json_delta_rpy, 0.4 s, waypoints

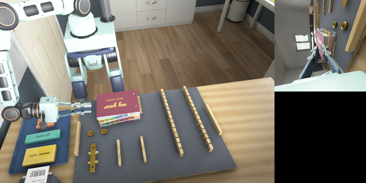R 458 -13 103, -8 96 -25, 29 -22 -93, 16. Base. Camera 1020 153 745, -69 8 -72, 16 99 -5

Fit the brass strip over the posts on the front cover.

{"arm": {"position": {"x": 47.8, "y": -3.7, "z": 5.6}, "rotation": {"roll": -26.4, "pitch": -27.4, "yaw": 26.0}, "grip": 0.14}}
